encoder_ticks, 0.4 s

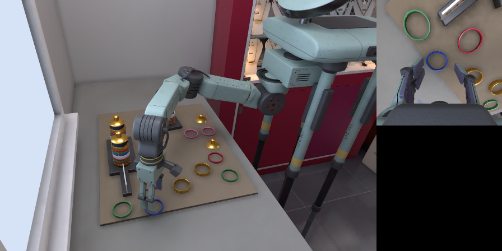R joints 6 106 -92 71 -74 95 -81, 752 312 62, -1 -1 -100, -55 -84 1, 69. Torso joints 615. Base. Camera 811 860 691, -23 -79 -56, -97 25 4
2112,3258,1007,2852,1208,3124,1121,69,615,0,0,2048

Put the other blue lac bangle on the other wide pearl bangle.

2105,3249,1001,2850,1200,3110,1123,69,615,0,0,2048
